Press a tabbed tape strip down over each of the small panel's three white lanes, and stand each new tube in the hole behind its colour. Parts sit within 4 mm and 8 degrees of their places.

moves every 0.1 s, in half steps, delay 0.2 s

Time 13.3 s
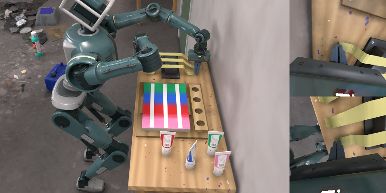C540 R505733587510597521600491497000e509661503 L574733583496600500400496504001e518667629

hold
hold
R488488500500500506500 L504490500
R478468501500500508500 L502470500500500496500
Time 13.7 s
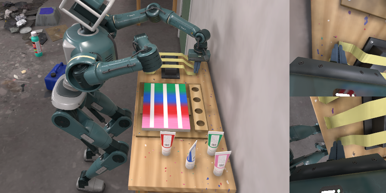C540 R505733587510597521599490497000e509661503 L574733583495600500400495504001e518668629

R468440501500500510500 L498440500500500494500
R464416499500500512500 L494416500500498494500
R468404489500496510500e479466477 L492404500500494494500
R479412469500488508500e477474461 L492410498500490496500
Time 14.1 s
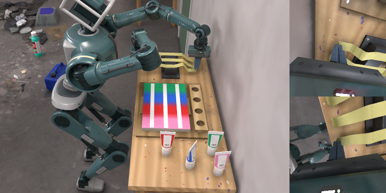C540 R499721587504598521600496497001e507657502 L574722584498600500400498504001e516662630

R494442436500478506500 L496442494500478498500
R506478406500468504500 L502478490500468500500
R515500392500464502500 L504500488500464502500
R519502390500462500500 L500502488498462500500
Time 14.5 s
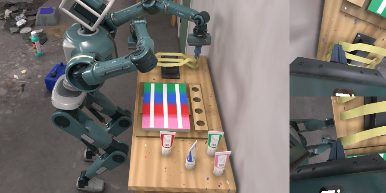C540 R497709574497598521599500512000e503657489 L573710583500600500401500489000e513656628

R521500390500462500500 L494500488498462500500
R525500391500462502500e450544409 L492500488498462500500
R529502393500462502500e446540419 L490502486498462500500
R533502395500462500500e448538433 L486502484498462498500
